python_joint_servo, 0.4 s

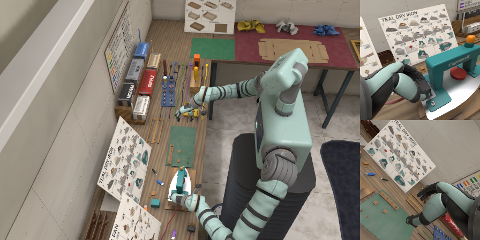R joints 15 41 -19 130 61 -111 77, 403 -230 269, 0 0 -100, 100 2 0, 52, tips 13 7 105, 20 72 105, 5 72 106. L joints 26 48 -65 101 19 -34 101, 401 123 89, -1 -52 -85, -100 1 0, 25, tips 13 -20 104, 20 -57 105, 5 -57 105. Torso joints 400. Base. Camera 292 877 1487, 8 -67 -74, -99 -11 -1
right.servo_j([0.270, 0.722, -0.338, 2.268, 1.069, -1.945, 1.345])
right.gripper.move(0.052)
right.move_thumb(0.013, 0.007, 0.105)
right.move_index(0.020, 0.072, 0.105)
right.move_middle(0.005, 0.072, 0.106)
left.servo_j([0.447, 0.841, -1.135, 1.758, 0.334, -0.595, 1.759])
left.gripper.move(0.025)
left.move_thumb(0.013, -0.020, 0.104)
left.move_index(0.020, -0.057, 0.105)
left.move_middle(0.005, -0.057, 0.105)
torso.move(0.400)
base.move(0.000, 0.000, 0.000)

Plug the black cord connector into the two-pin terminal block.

right.move_thumb(0.013, 0.008, 0.105)
right.move_index(0.020, 0.072, 0.106)
right.move_middle(0.005, 0.071, 0.106)
left.servo_j([0.449, 0.844, -1.136, 1.764, 0.341, -0.602, 1.760])
left.gripper.move(0.030)
left.move_thumb(0.013, -0.016, 0.105)
left.move_index(0.020, -0.060, 0.106)
left.move_middle(0.005, -0.060, 0.106)
